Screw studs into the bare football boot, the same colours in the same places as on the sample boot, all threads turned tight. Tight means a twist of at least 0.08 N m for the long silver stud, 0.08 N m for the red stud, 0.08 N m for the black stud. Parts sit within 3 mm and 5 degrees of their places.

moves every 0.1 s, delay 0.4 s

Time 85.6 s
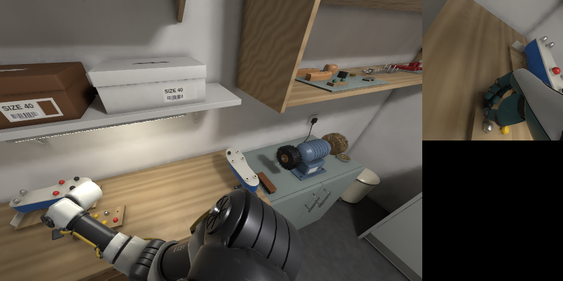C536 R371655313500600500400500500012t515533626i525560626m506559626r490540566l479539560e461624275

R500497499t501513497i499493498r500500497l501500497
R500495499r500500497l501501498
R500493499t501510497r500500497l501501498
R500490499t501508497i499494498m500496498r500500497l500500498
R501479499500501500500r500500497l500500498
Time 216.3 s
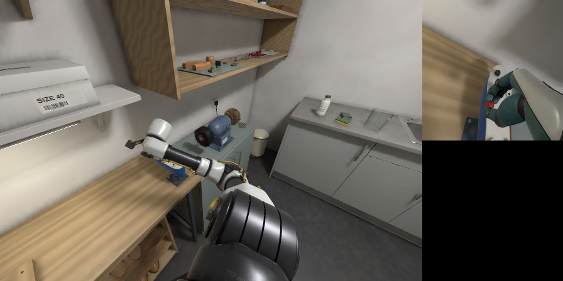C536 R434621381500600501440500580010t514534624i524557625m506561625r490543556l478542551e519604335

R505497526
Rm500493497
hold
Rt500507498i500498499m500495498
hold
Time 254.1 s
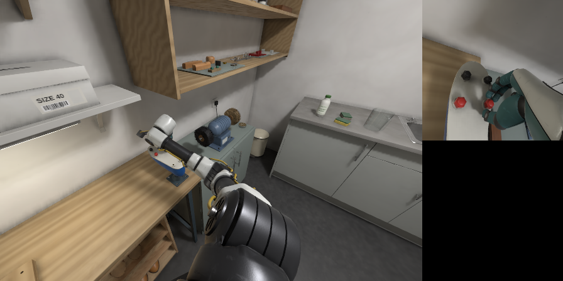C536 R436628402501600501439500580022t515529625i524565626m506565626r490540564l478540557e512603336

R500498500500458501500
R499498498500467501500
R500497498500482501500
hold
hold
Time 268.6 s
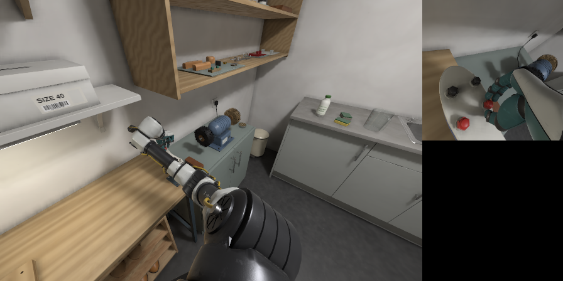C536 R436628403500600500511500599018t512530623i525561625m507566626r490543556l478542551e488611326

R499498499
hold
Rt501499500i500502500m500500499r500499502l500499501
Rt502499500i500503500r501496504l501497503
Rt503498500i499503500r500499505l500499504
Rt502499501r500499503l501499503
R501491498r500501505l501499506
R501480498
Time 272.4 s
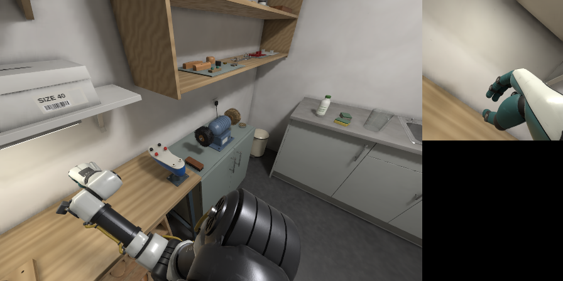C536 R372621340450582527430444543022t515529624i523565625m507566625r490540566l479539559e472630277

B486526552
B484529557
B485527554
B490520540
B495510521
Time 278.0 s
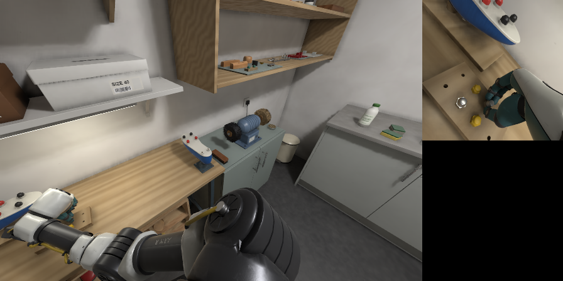C536 R353656323500600501417499556011t515534624i523560625m507559626r490540562l480539556e446609277

R510467506500496500500
R519467516500493500500
R528473525500489500500t500511497r499501499l500501499
R535477531500486500500
R538478534500484500500
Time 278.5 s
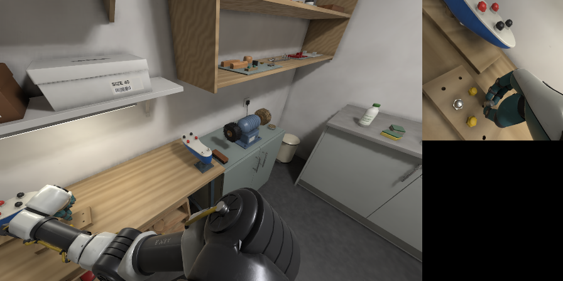C536 R354648323499600501416499554010t515534624i523560625m506558625r491540558l479540553e447610277

R539479535500484500500r500501499l500501499
R540479536500484499500
R541480536499483499500
R541479536499483500500
R541480536500483500500
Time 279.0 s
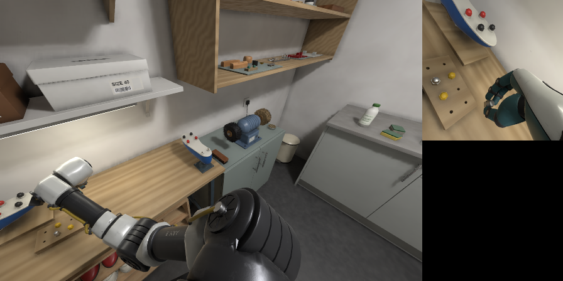C536 R369636337499600501406498535010t515534624i523560625m506558625r490541557l478541552e456616291

R541479536500484500500
R541480536499484499500
R538480534499485500500
R524487521499490500500
R510493508
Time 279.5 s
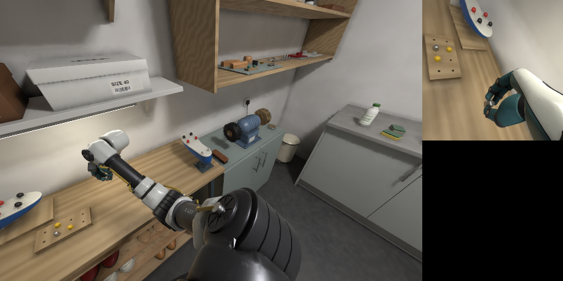C536 R390626356499600501400499506010t515534624i523560625m506558625r490542556l478542551e473613316

R501498499
hold
hold
R501498499
hold
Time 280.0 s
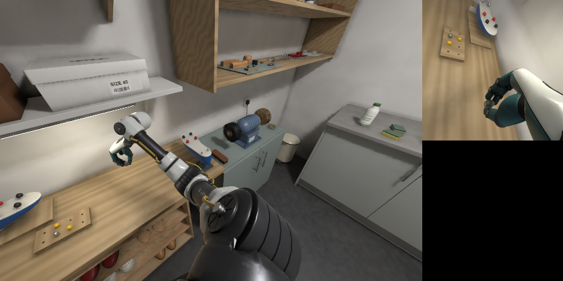C537 R402621367499600500401499488010t515534624i523560625m506558625r490542556l478542551e481607327

R502498499
hold
R501498499
hold
hold
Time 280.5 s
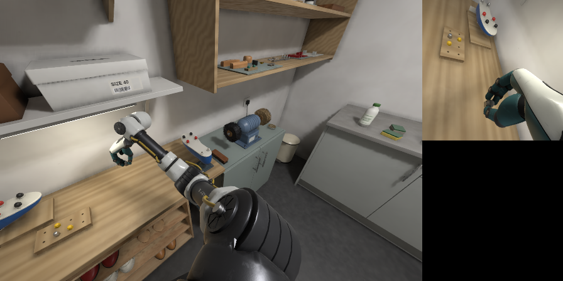C536 R402621367499600500401499489010t515534624i523560625m506558625r490542556l478542551e481607327

B499499496
B497496485
B494492469
B491488454
B488485441
B486482432
Rt499510497i499494499r500501499 B485481429
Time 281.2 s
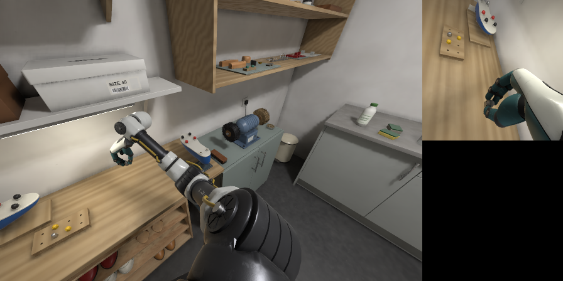C536 R403621368500600500401500489010t515534624i523560625m506558625r490542556l478542551e485607328

B485482429
B486484435
B488485443
B491488456
B495493472
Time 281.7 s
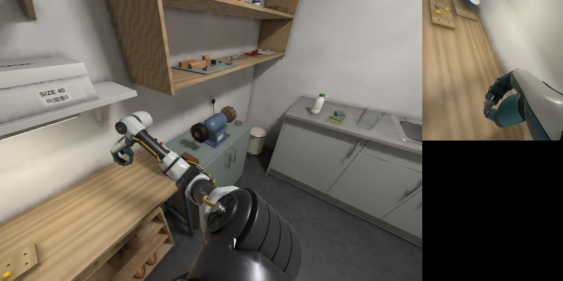C537 R403621367499600500401499489010t514534624i523560625m506558625r490543556l478542551e486607328

hold
Rt502511497i499495498m501495499
hold
hold
hold
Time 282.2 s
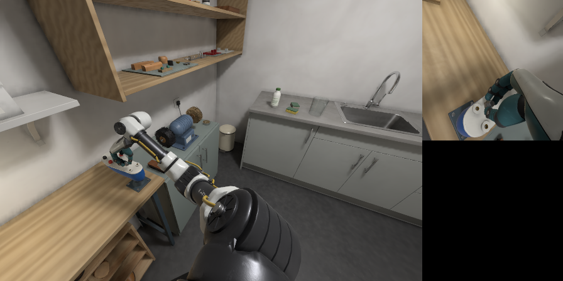C537 R402620367499600500401499489010t514534624i523559625m506558625r490543555l478542551e480607326

hold
hold
hold
hold
hold
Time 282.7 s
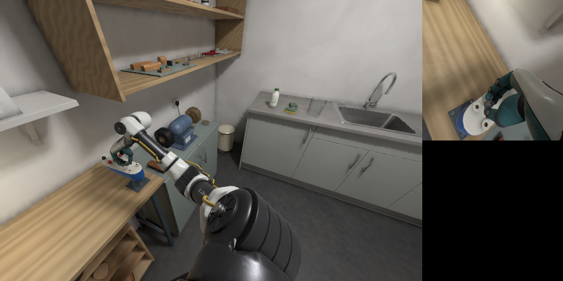C536 R402621367499600500401499489010t514534624i523560625m507559626r490543555l478542551e482607327

R501498498500499500500
R501500497500493500500t502513496i499493498m499493497
R502502496500486500500m499493496
R501504495500481500500t503513495
R501504495500480500500
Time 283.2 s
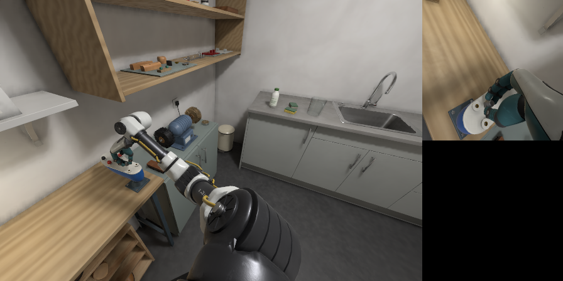C536 R402621367499600500401499489010t514534624i523560625m507559626r490543555l478542551e482607327

R501504495500481500500
R502504495500481500500i498493497
R502504496500482501500
R501505497500483500500
R501504498500488500500
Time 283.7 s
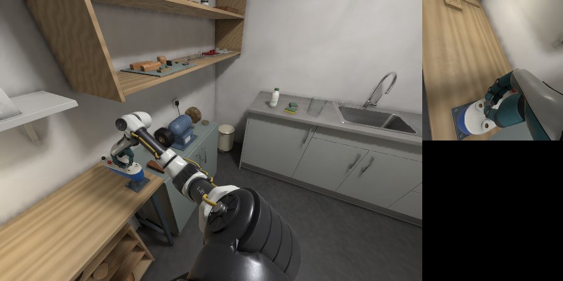C536 R402623366500600500407499462010t515535624i524560625m506558625r490543555l478542551e478603328

R500503498500493500500
R501503498
R501502498500503500500
R501500498500520500500
R501500498500538499500
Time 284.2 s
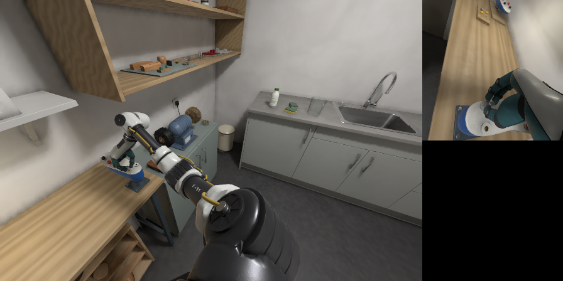C536 R403626365499600499421499439010t515534624i523560625m506558625r490543555l478542551e474600328

R501500498501549500500t501514496m500495499
R501500498501553500500
R500500498500554500500
R500500498500554500500
R500500498500554500500
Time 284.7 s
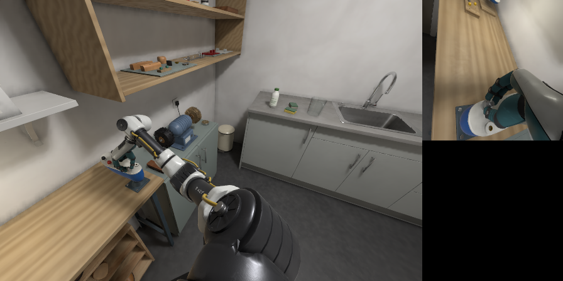C536 R403627365500600500405500468010t515534624i523559625m506558625r490543555l478542551e483608326

R500500499500554500500
R500500499501554500500
R500500498501554500500
R500500498501554499500
R500500499500554499500
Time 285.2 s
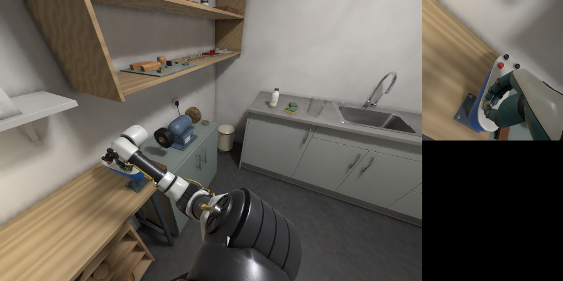C536 R403627365499600500418500557010t514534624i523560625m506558626r490543555l478542551e478620311

R500500499500554499500
R500499499501554499500
R500499499501554499500
R500499498501551500500
R501497498501536500500
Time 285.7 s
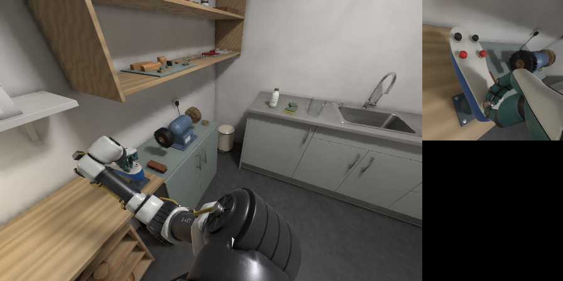C536 R403627365500600500497500600010t514534624i523559625m506558626r490543555l478542551e460615299

R501495498t504513496m500494497
R501494499
hold
R501495499
hold
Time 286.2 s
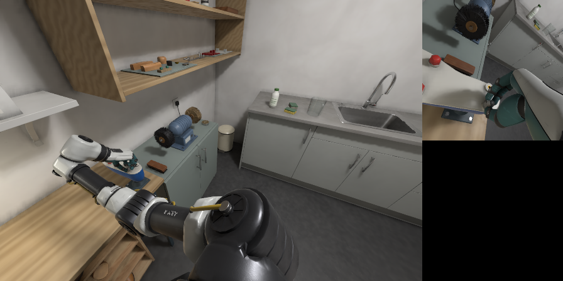C536 R403627365501600500568499573010t514534624i523559625m506558626r490543555l478542551e448601300

hold
R501498499t502507498i499496499m500496498
R501501499500498500500t500501500i500499500m500499500
R501501499500497500500t500498500i500502500m500502500
R501500498500493500500t500496500i500504500m500504500
R500501498500476500500t500496500i500505500m500505500
R500500499500458500500i500503500
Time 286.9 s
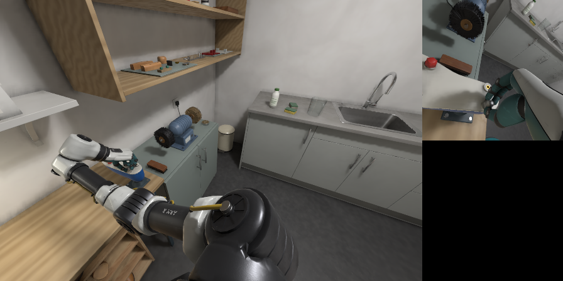C536 R403627365501600500568499573011t514533624i523560625m506558626r490543555l478542551e448601300

R501499499500448500500i500499500m500502500
R502498498500446500500i500499500m500503500r500499502l500499501
R502498498500446500500i500501500r500498506l501498505
R501498499500446500500t501500500r500499504l500498504
R500498499500446501500r500499507
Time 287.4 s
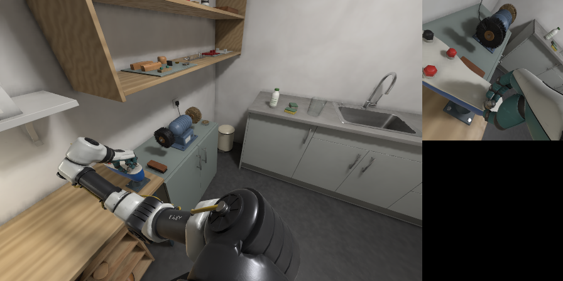C536 R403628365500600500524500597020t514529624i523564625m506564626r490543555l478542551e457613298

R500499499500446501500m500500499l501498503
R500498498500446500500r500499505
R501498498499446500500
R501498498499446500500l500500501
R501499499499446500500
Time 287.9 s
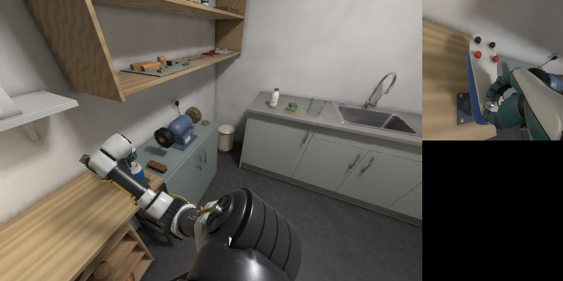C536 R403628365500600501434499576022t515529624i523565625m506566626r490541564l478539555e475621308

R500498500499446501500l500501501
R500497500498447501500
R501497499498449500500l500501501
R501497499499451500500
R500498498499459500500l500500501
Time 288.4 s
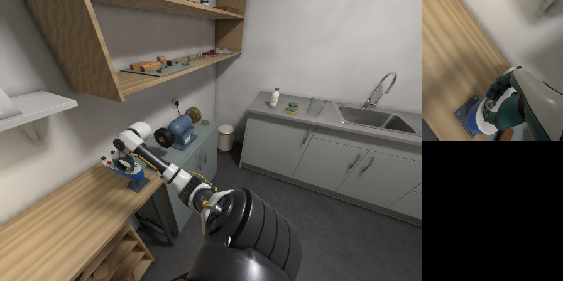C536 R403628365500600501401500489022t515529624i523565625m506566625r490540566l479538558e484611324

R500498498500469500500
R501498498500475500500
R502497498500477500500
R501497498500479500500
R501497498501486500500
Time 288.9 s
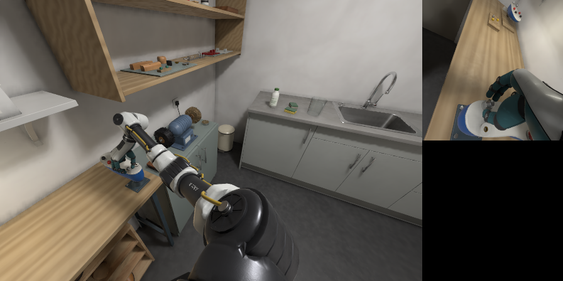C536 R403628365500600499435499424022t515529624i523565625m506566625r490540566l479539559e468594328

hold
hold
R502498498500500500500
hold
R501498497
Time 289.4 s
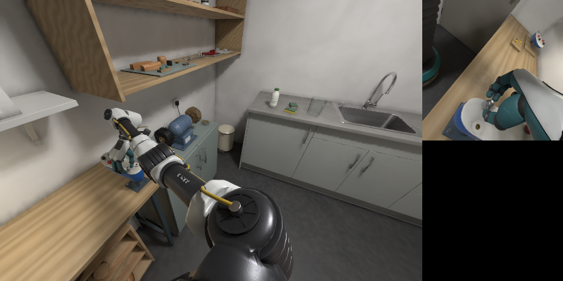C536 R403628365500600499460499408022t515529624i523565625m506566625r490540566l479539559e458581327

Rt500505500i500496500m500496500
R501498497500502500500
R502497497500503500500t500505500i500496500m500496500
R502498497500504500500t500500499i500496500m500496500
R501498498500508500500t500499499i500496500m500496500
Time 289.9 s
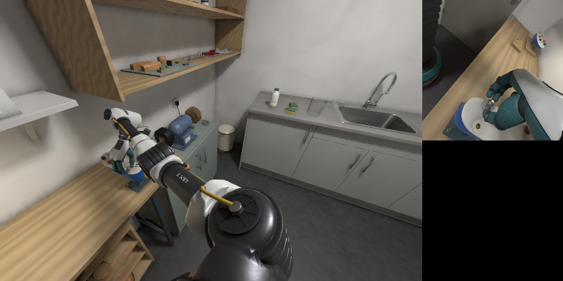C536 R403628365500600499460499408021t515530624i523565625m506565625r490540566l479539559e457581327

R501498498500517500500i500496500m500496500
R502499498501525500500i500501500m500495500
R502499498501529500500t500505499i500498499m500499499
R501499499500534500500t501510498i499496499m500497498r500500497l500501498
R501499499500541500500t502514496i499493498m499494497l501500497
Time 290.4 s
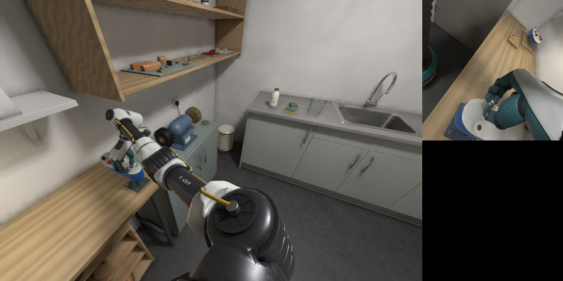C536 R403628365500600499448499415014t515530624i524559625m506559625r490540566l479539559e462588327

R501498499500548501500m499494497r500500497l501501497
R501498498500552501500i498492497m499493497r500500497l501501497
R501498498500553501500t502512497r500500497
R500498498500554500500t502511497m500494498r500500497l500500498
R500498498500555500500r500500497l500500498
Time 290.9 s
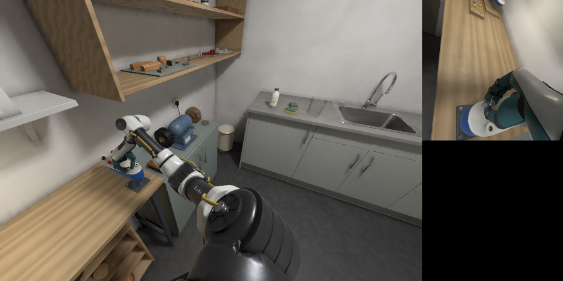C536 R403628365500600500407500464010t514534623i524558625m506558625r490540563l479539557e480606327

R500498498501554500500
R500498498501554499500r500501497l500501498
R500498498500554499500
R500499498500555499500
R501498498500554499500r499501499l500501499
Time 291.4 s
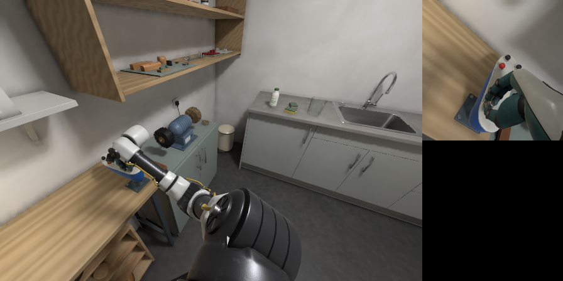C536 R403628365499600500417499555010t514534624i523559625m506557625r490540559l479540553e481620313

R501498498500554498500
R500498498500555498500
R500498498500555498500i499491497m500496498r500502499
R500498498500554499500
R501498498501544499500
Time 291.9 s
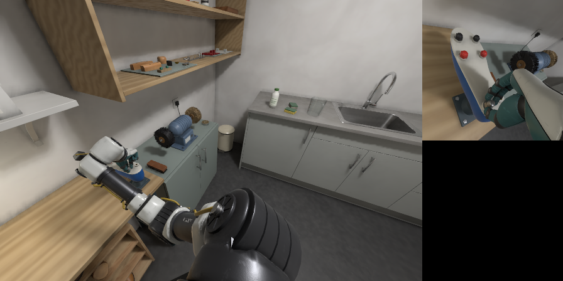C536 R403628365499600500496500600010t515534624i523559625m506557625r490541557l478542551e462617299

R501498498501524499500
R501498498500508500500
Rt502508498i498494498m500497499
R501498498500500500500
hold
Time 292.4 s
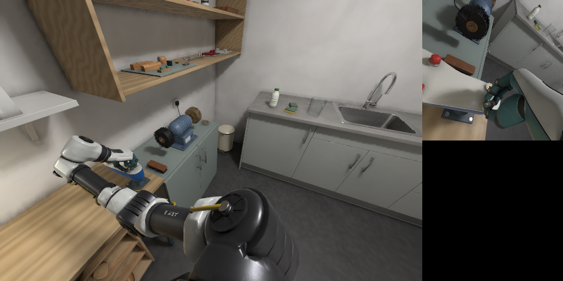C536 R403628365501600501568499573009t514534624i524558625m506557625r490543556l478542551e448601300

Rt502507498i499495498m500498499
R501498498500499500500t501503499i500498499m500499499
R501498498500498500500t500499500i500501500m500501500
R501498498500497500500t500497500i500503500m500503500
R501498498500494500500t500495500i500504500m500505500
R500498499500478500500m500504500
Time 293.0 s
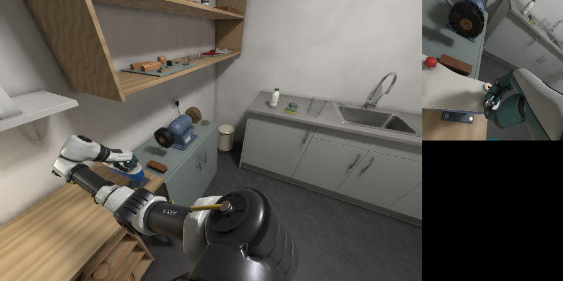C536 R403628365501600501569499573010t515533624i524559625m506558625r490543556l478542551e448601300

R500498499500459500500t500499500i500503500m500504500
R501499499500449500500r500499502l500500503
R502498499500446501500t500500501m500502500r500498506l501498505
R502498499500446500500i499501500r500498504l500499503
R501498499500446500500r500498506l501498504
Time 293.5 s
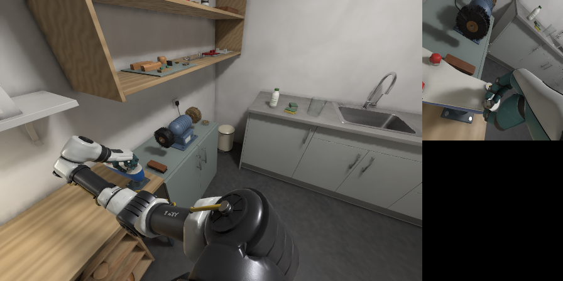C536 R403628365501600500551499586020t515528624i524563625m506563625r490543556l478542551e453609298

R500498499500446500500r500499505l500499504
R500498499500446501500l501499503
R500498498500446501500l500500502
R501498498499445500500r500500501
R501498499499446500500l500500501
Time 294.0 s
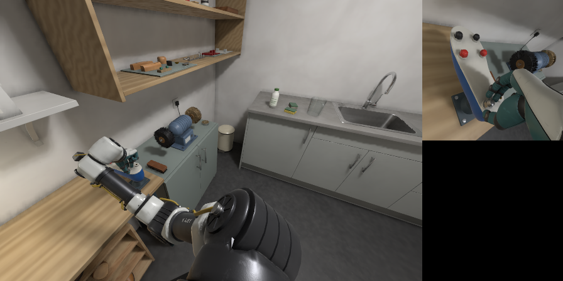C536 R403628365500600501460500592022t514528625i523565625m506565625r490540562l479540557e471620304

R500498499499446500500
R500498499499446501500
R500497499498447501500
R501497500498449500500
R501497500499451500500
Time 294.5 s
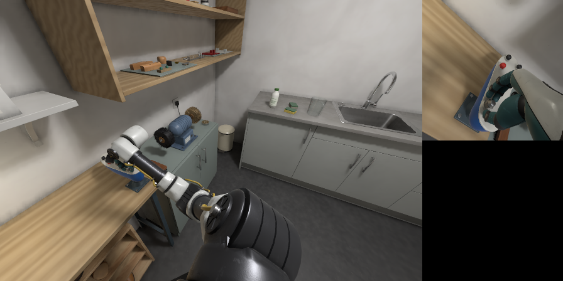C536 R403628365500600501402500520022t514528625i523565625m506565625r490540566l479539560e485614322

R500498498499458500500
R500497497500468500500
R501497498500475500500
R502497499500477500500
R502498499500478500500
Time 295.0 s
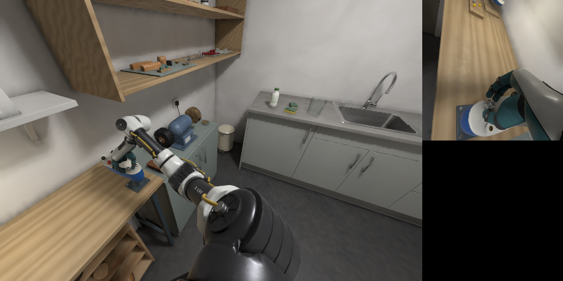C536 R403628365500600500424500435022t514528625i523565625m506565625r490540566l479539560e470597328

R501498497500486500500
R501497497501494500500
hold
hold
hold
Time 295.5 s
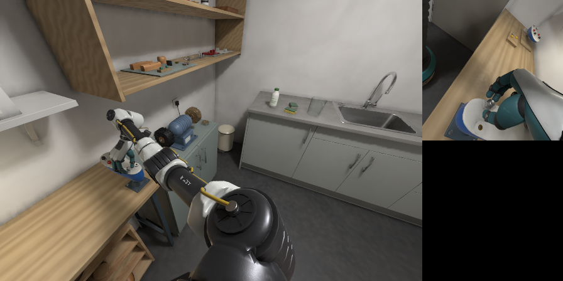C536 R403628365500600499458499409022t514528625i523565625m506565625r490540566l479539560e458581327

hold
R501498497
R501498496
hold
hold
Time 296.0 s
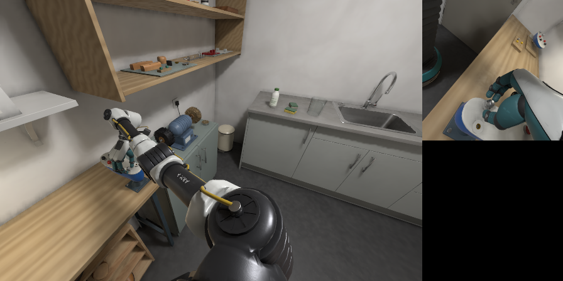C536 R403628365500600499460499408022t514528625i523565625m506565625r490540566l479539560e457581327

R502498497
hold
hold
R501498498500501500500t501507499i500495500m500496500
R501498498500502500500
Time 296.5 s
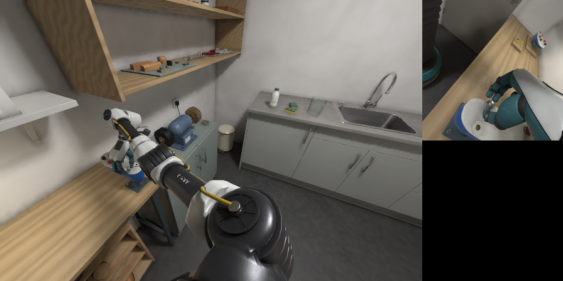C536 R403628364500600499460499408022t514528625i523565625m506565625r490540566l479539560e458582327

R502498498500503500500t500506500i500495500m500496500
R502498498500506500500t500499500i500495500m500496500
R501498498500515500500t500499500i500495500m501496500
R501499498500524500500i500494500m500495500
R502498498500529500500t501507498i500499499m500500499
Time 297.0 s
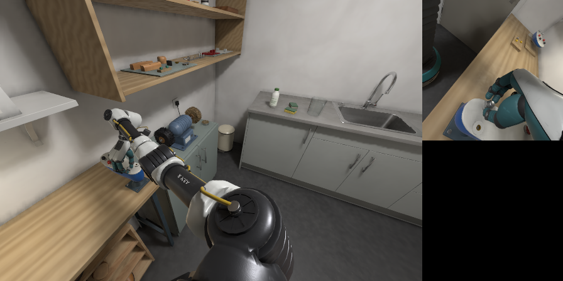C536 R403628365500600499458499409014t515532625i523561625m506561625r490540566l479539560e459583327

R502498498500533500500t501512497i499497498m500498498r500500498l500500498
R501499499500540501500t502517495i499495497m500495496r500500497l501500497
R501498498500547501500m500492497
R500498498500551500500t502513496i498493498r500500497l501501497
R500498498500554500500r500500497
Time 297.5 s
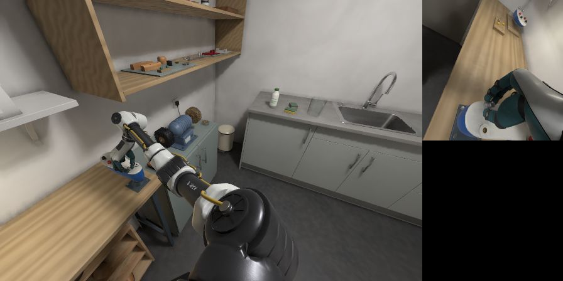C536 R403628364500600499425500433012t514532624i524557625m506560625r490540565l479539559e472599328

R500498498501554500500m499492496l500500498
R500498498501555500500r500500497l500500498
R500498498501555500500
R501498498501555500500r500501497l500501498
R501498499500555499500
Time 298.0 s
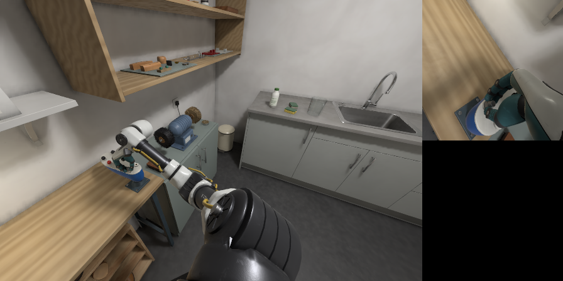C536 R403628364499600500401499516010t514534624i524557625m506560625r490540561l479540555e485615321

R501498499500554499500
R501498498500554499500t502513496i499492497m500492497r499501499l500501498
R501498498501555498500
R501498498500555498500
R501498498500555498500r500501499
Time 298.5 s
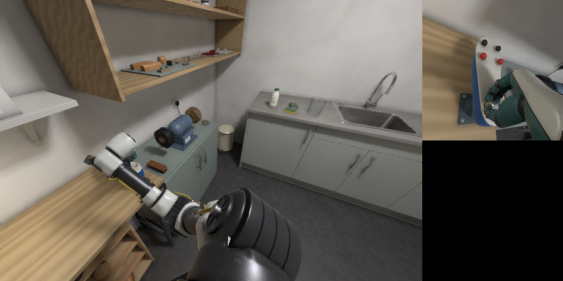C536 R403628365498600500456500590010t515534624i523557626m506560625r490541557l479541552e471621303

R501498498500554499500
R502498497500547499500
R502497497500529499500
hold
hold
